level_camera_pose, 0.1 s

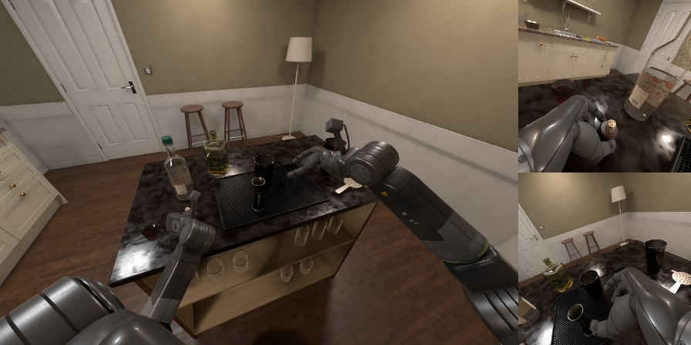R 107 306 436, -72 64 25, 33 0 94, 40, tips 15 9 124, 15 85 125, 6 44 74, -10 40 66, -21 39 59. L -268 517 427, -1 63 78, 100 1 0, 18, tips 15 -23 124, 15 -68 125, 7 -44 65, -10 -41 58, -22 -40 53. Camera 538, 0 60 80, 100 0 0
R527577359428564525533500594040t500500500i500500500m500500500r500500500l500500500 L433629357499563578600501500018t500500500i500500500m500500500r500500500l500500500

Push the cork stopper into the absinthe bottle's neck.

R527577359427564525533500594040m500500499 L433625357499563578600502500003t503473491i505528490m500500498r500499499l500500499
